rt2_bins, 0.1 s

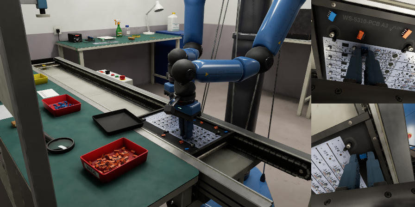R 340 -114 795, 0 0 -100, -93 36 0, 18. L 489 33 800, -12 2 -99, -17 -98 0, 11. Base. Camera 1154 443 1215, -72 -59 -37, -64 77 0

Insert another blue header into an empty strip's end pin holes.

0 128 128 128 128 128 128 255 128 128 128 128 128 128 184 128 128 128
